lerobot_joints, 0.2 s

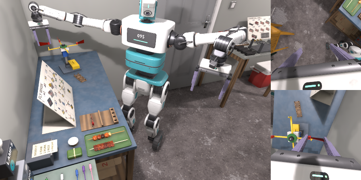R joints 77 85 -47 49 -111 113 -96, 293 -740 288, -1 2 -100, 83 -56 -2, 70. L joints 6 109 6 104 111 -97 16, 351 472 325, 0 0 -100, 0 -100 0, 128. Torso joints 394. Base. Camera 1170 453 871, -72 -33 -60, -45 89 5
{"right_j1.pos": 77.1, "right_j2.pos": 85.0, "right_j3.pos": -46.6, "right_j4.pos": 49.2, "right_j5.pos": -111.3, "right_j6.pos": 113.0, "right_j7.pos": -96.4, "right_grip.pos": 55, "left_j1.pos": 5.8, "left_j2.pos": 108.8, "left_j3.pos": 6.2, "left_j4.pos": 104.2, "left_j5.pos": 111.3, "left_j6.pos": -96.6, "left_j7.pos": 15.6, "left_grip.pos": 100, "t1.pos": 393.7, "forward.pos": 0.0, "left.pos": 0.0, "turn_left.pos": 0.0}

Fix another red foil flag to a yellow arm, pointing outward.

{"right_j1.pos": 77.7, "right_j2.pos": 83.7, "right_j3.pos": -46.7, "right_j4.pos": 42.7, "right_j5.pos": -115.0, "right_j6.pos": 110.2, "right_j7.pos": -106.1, "right_grip.pos": 53, "left_j1.pos": 5.7, "left_j2.pos": 108.8, "left_j3.pos": 6.2, "left_j4.pos": 104.2, "left_j5.pos": 111.3, "left_j6.pos": -96.6, "left_j7.pos": 15.6, "left_grip.pos": 100, "t1.pos": 393.7, "forward.pos": 0.0, "left.pos": 0.0, "turn_left.pos": 0.0}
